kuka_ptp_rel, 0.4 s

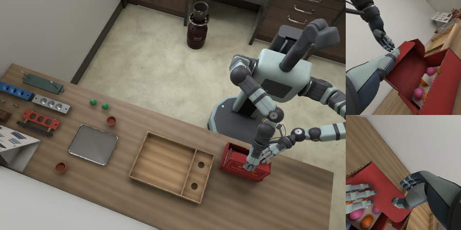R joints 136 5 64 73 68 -17 -21, 574 -29 236, -3 1 -100, 100 2 -3, 39, tips 12 14 104, 18 65 105, 4 65 105, -11 65 102. L joints 126 46 45 134 -2 37 -62, 482 38 134, 41 -42 -81, -69 44 -58, 25, tips 46 -87 62, 23 -120 82, 4 -129 86, -16 -119 85. Torso joints 611. Base. Camera 946 -295 1354, -38 -13 -92, -36 93 2

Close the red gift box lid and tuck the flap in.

R: PTP_REL {A1 -2.92, A2 2.15, A3 -0.16, A4 6.91, A5 -2.36, A6 5.64, A7 4.50}
R: GRIP(38.8)
L: PTP_REL {A1 3.03, A2 1.36, A3 -0.40, A4 1.66, A5 3.00, A6 -0.67, A7 3.30}
L: GRIP(24.7)
L: SET_ring({ring_x -0.1, ring_y -3.3, ring_z -4.4})
